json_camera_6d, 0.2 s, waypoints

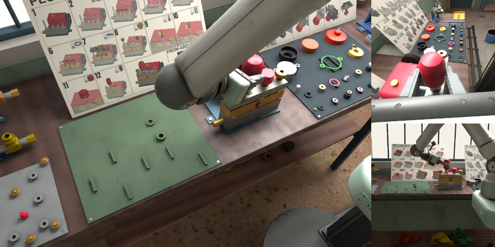R 137 -110 649, 67 -22 71, 67 61 -43, 43. Camera 621, 1 -60 -80
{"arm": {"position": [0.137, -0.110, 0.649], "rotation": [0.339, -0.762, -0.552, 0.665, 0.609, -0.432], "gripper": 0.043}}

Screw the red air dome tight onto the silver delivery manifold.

{"arm": {"position": [0.137, -0.105, 0.655], "rotation": [0.340, -0.765, -0.546, 0.664, 0.607, -0.437], "gripper": 0.034}}
